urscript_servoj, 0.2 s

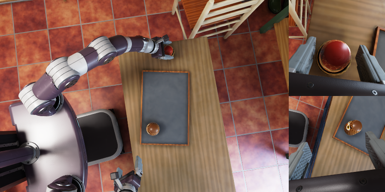R joints 23 4 20 135 58 42 -8, 319 -159 300, 17 55 -82, 88 29 38, 94. L joints 20 63 28 58 116 22 40, 653 328 88, 69 -10 -72, -15 -99 0, 70. Torso joints 869. Base. Camera 414 -14 1416, 4 11 -99, 97 -26 1
servoj([0.4032, 0.0645, 0.3521, 2.3491, 1.0158, 0.7409, -0.1443]) # right
rq_move(0) # right
servoj([0.3533, 1.1012, 0.4936, 1.0164, 2.0291, 0.3792, 0.7065]) # left
rq_move(64) # left
set_torso([0.869])
set_base([0.000, 0.000, 0.0000])

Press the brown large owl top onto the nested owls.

servoj([0.4041, 0.0641, 0.3524, 2.3495, 1.0157, 0.7411, -0.1453]) # right
servoj([0.3527, 1.0789, 0.4954, 1.0345, 2.0246, 0.3779, 0.7117]) # left
set_base([0.000, 0.000, 0.0001])
